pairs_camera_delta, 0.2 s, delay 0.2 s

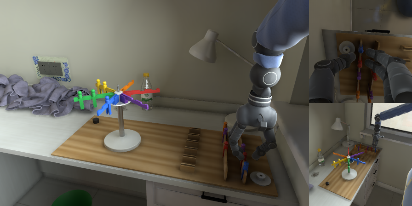R 305 161 708, 1 91 41, -97 -10 24, 24, tips 0 -24 177, 15 22 178, -15 22 178. Base. Camera 558, -1 -91 -41

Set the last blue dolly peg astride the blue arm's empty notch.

position x=-1 y=+3 z=+2 rotation rx=+0.2 ry=+0.1 rz=-0.1 grip=-1 thumb thumb_x=+0 thumb_y=+0 thumb_z=+0 index index_x=+0 index_y=+0 index_z=+0 middle middle_x=+0 middle_y=+0 middle_z=+0 | base forward=+0 left=+0 turn_left=+0.0
